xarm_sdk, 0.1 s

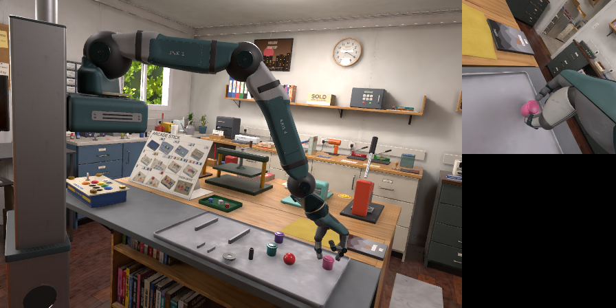R 595 -351 46, -1 0 -100, 82 -57 -1, 23, tips 16 21 125, 16 72 126, 6 44 75. Base. Camera -138 -836 452, 58 80 -16, 82 -57 9
arm.set_servo_cartesian([595.4, -351.1, 45.9, -179.7, 0.1, 55.4])
arm.set_gripper_position(199)
arm.move_thumb(15.5, 20.6, 124.7)
arm.move_index(15.6, 72.4, 125.8)
arm.move_middle(6.1, 43.7, 74.7)
base.move(0.0, 0.0, 0.0)

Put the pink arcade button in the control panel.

arm.set_servo_cartesian([595.9, -350.9, 40.1, -179.8, 0.1, 55.4])
arm.set_gripper_position(139)
arm.move_thumb(15.5, 25.5, 124.7)
arm.move_index(15.5, 66.5, 125.8)
arm.move_middle(6.2, 43.6, 75.1)
